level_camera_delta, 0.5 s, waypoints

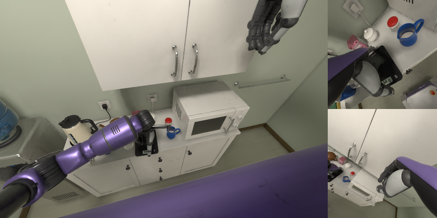R 344 161 488, 0 100 0, -24 0 97, 14, tips 27 62 217, 37 102 219, 7 102 219, -22 103 213, -49 107 191. L -119 861 475, -4 92 -38, 22 -36 -91, 121, tips 31 -9 218, 45 -254 165, 10 -59 164, -16 -55 157, -34 -59 145. Head -14 44. Camera 1698, 0 71 71, 100 0 0

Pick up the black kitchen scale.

R500500500500500500501t500500500i500499499m500500500r500500500l500500500 L511501458498500500497t500500500i500507508m500500500r500500500l503499501 E500499
